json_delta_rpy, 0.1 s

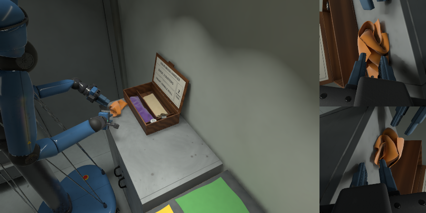R 356 4 36, 51 65 -56, 35 44 83, 26. L 379 124 59, 61 -57 -56, -41 38 -83, 26. Base. Camera 175 -913 880, 38 66 -65, 86 -50 0

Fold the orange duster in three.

{"right": {"position": {"x": 0.8, "y": 0.4, "z": -1.6}, "rotation": {"roll": -0.2, "pitch": 0.0, "yaw": 1.0}}, "left": {"position": {"x": 0.8, "y": -0.9, "z": 0.2}, "rotation": {"roll": 0.0, "pitch": 0.0, "yaw": 0.2}}}
